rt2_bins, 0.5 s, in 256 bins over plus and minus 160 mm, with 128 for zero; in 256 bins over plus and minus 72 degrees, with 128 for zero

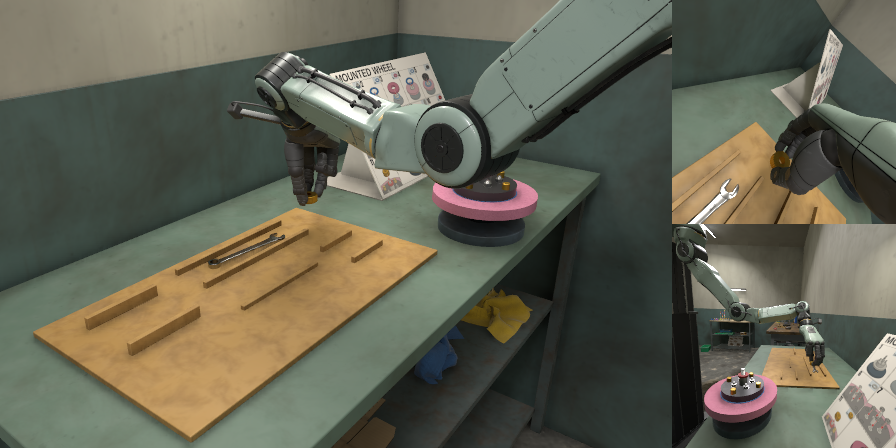R 776 9 93, 0 0 -100, 55 -83 0, 25, tips 20 34 149, 31 77 150, 8 78 149, -13 52 68. Base. Camera -116 556 493, 75 -52 -41, -57 -83 0

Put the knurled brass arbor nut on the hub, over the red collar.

0 88 54 156 128 128 149 233 128 128 128 128 128 128 128 128 128 128 128 128 128 128 128
